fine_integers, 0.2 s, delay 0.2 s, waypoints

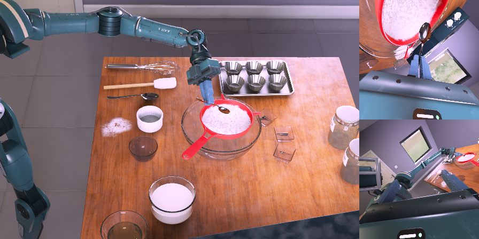R 382 -77 491, -26 96 -7, 91 22 -35, 110. L 590 549 183, 73 -49 -48, 64 22 74, 6. Camera 1490 -530 1442, -50 52 -69, 72 70 1
38201,-7728,49136,-12518,-11358,-7173,11000,59049,54869,18342,14935,14551,2493,601

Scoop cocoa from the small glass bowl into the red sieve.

38244,-7745,49144,-12517,-11358,-7175,11000,57095,50283,19144,18289,16509,3381,0
